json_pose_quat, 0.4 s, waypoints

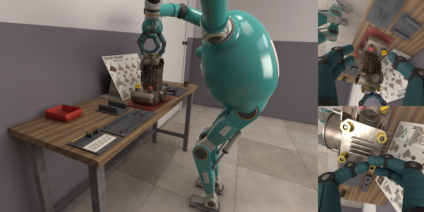R 463 85 976, -1 0 -100, 95 32 -1, 2, tips 0 -11 129, 12 4 128, -12 13 131. L 327 326 1003, 11 -24 -97, 91 42 0, 63, tips 0 41 145, 12 -39 147, -12 -39 147. Base. Camera -89 1158 1063, 38 -86 -33, -91 -42 4
{"right": {"position": [0.463, 0.085, 0.976], "rotation": [0.002, -0.581, -0.814, 0.003], "gripper": 0.002, "thumb": [0.000, -0.011, 0.129], "index": [0.012, 0.004, 0.128], "middle": [-0.012, 0.013, 0.131]}, "left": {"position": [0.327, 0.326, 1.003], "rotation": [0.112, 0.534, 0.835, -0.070], "gripper": 0.063, "thumb": [0.000, 0.041, 0.145], "index": [0.012, -0.039, 0.147], "middle": [-0.012, -0.039, 0.147]}, "base": [0.000, 0.000, 0.000]}

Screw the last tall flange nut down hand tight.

{"right": {"position": [0.468, 0.085, 0.976], "rotation": [0.002, -0.896, -0.445, 0.001], "gripper": 0.000, "thumb": [0.000, -0.006, 0.126], "middle": [-0.012, 0.005, 0.128]}, "left": {"index": [0.012, -0.040, 0.147]}}
